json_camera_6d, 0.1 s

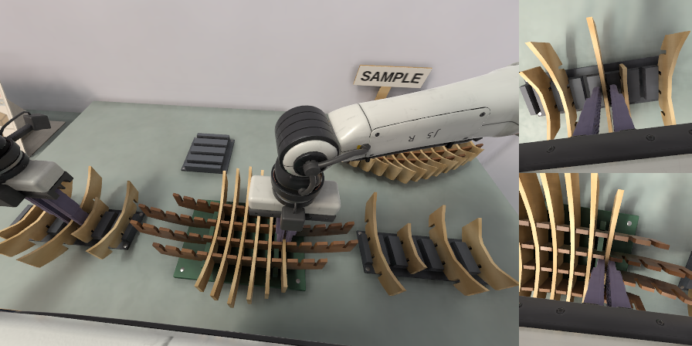R 51 127 440, 0 63 78, 100 7 -6, 5. L -399 97 468, 0 63 78, 100 7 -6, 17. Base. Camera 469, 0 -63 -78
{"right": {"position": [0.051, 0.127, 0.440], "rotation": [0.094, -0.777, 0.623, 0.996, 0.072, -0.061], "gripper": 0.005}, "left": {"position": [-0.399, 0.097, 0.468], "rotation": [0.095, -0.777, 0.623, 0.995, 0.074, -0.059], "gripper": 0.017}, "base": [0.000, 0.000, 0.000]}

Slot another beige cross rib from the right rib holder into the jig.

{"right": {"position": [0.051, 0.127, 0.440], "rotation": [0.094, -0.777, 0.622, 0.996, 0.072, -0.061], "gripper": 0.017}, "left": {"position": [-0.399, 0.097, 0.468], "rotation": [0.095, -0.777, 0.623, 0.995, 0.074, -0.059], "gripper": 0.000}, "base": [0.000, 0.000, 0.000]}
